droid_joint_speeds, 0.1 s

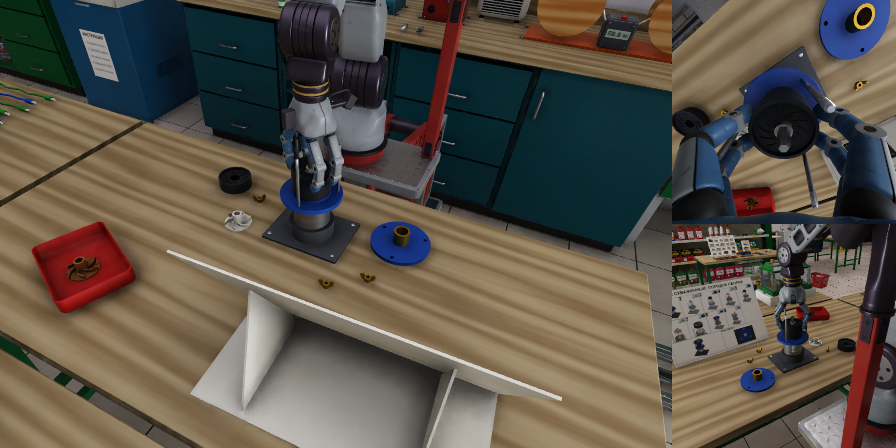R joints -9 1 127 0 51 -51, 671 59 157, 0 0 -100, 50 87 0, 65, tips 19 -41 146, 18 41 146, -18 41 146, -18 -41 146. Torso joints 329. Base. Camera 1255 375 611, -68 -30 -66, -43 90 3

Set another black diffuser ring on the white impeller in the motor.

[0.00, -0.11, -0.12, 0.00, 0.23, 0.00, 0.41, 0.000, -0.042, 0.000, 0.000, 0.054, -0.001, 0.000, 0.042, 0.000, 0.000, -0.043, -0.001, 0.000, 0.000, 0.000, 0.00]
